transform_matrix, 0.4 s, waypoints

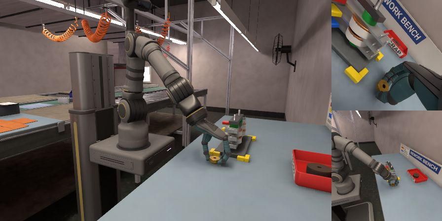R 453 -146 15, 0 0 -100, 100 0 0, 22, tips 12 21 104, 18 57 106, 4 56 105. Base. Camera 582 -698 258, -45 87 -19, 89 46 0
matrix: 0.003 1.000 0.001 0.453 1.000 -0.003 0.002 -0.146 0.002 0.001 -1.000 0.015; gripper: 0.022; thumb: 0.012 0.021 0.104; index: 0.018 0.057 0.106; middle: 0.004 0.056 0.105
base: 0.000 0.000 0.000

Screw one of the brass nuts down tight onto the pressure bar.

matrix: 0.003 1.000 0.001 0.453 1.000 -0.003 0.002 -0.145 0.002 0.001 -1.000 0.034; gripper: 0.008; thumb: 0.013 0.032 0.102; index: 0.018 0.049 0.104; middle: 0.004 0.054 0.105
